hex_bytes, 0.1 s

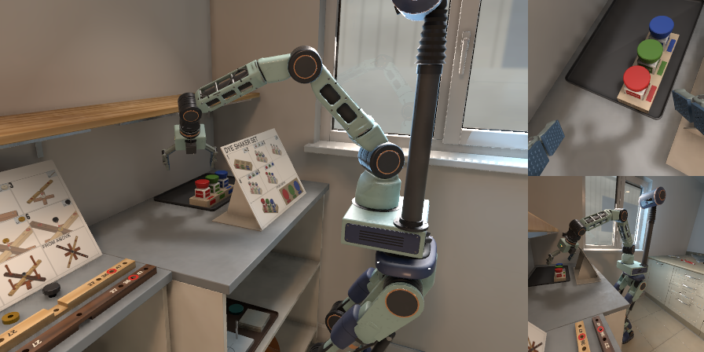R -255 356 1328, -14 79 60, 97 -1 24, 138. Base. Camera 534, 0 28 96, 100 -1 0

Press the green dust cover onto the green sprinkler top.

done
